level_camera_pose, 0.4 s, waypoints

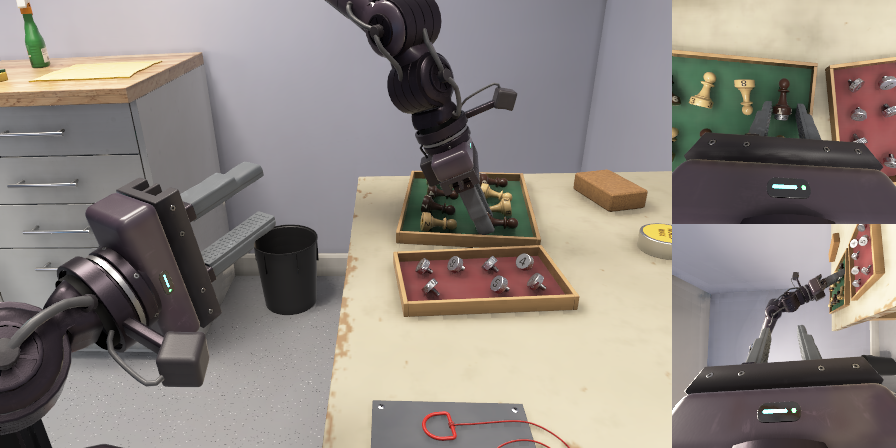R -79 169 412, 61 -16 78, 10 99 13, 38. L 190 325 684, 43 90 -7, -21 2 -98, 35. Camera 350, -2 43 90, 100 5 0
R480542353561484578510599513038 L547581421543590493479502402035

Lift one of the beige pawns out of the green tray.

L546573423538592495481502402035
